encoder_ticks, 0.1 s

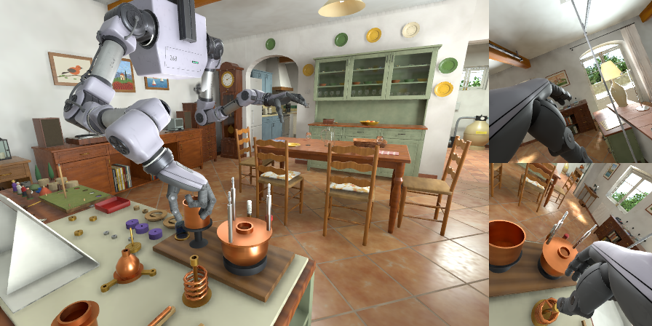R joints 5 34 88 65 -73 -58, 457 -399 215, 0 0 -100, 60 80 0, 39, tips 15 18 125, 23 72 126, 5 72 125, -11 40 66, -27 38 59. L joints -20 6 135 11 -35 12, 456 248 426, 66 -26 -71, -75 -13 -65, 96, tips 15 12 123, 26 -105 124, 5 -106 125, -16 -106 122, -40 -102 103. Torso joints 706. Base. Camera 836 -771 467, -51 83 -25, 85 52 -1
2110,2435,3049,2784,1218,1388,39,15,18,125,23,72,126,5,72,125,-11,40,66,-27,38,59,1820,2115,3581,2177,1654,2182,96,15,12,123,26,-105,124,5,-106,125,-16,-106,122,-40,-102,103,706,0,0,2048

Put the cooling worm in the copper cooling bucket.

2148,2411,2950,2762,1262,1369,32,15,24,124,23,69,125,5,69,125,-11,40,65,-27,38,59,1820,2116,3581,2177,1654,2182,96,15,12,123,26,-105,124,5,-106,125,-16,-106,122,-40,-102,103,706,0,0,2048
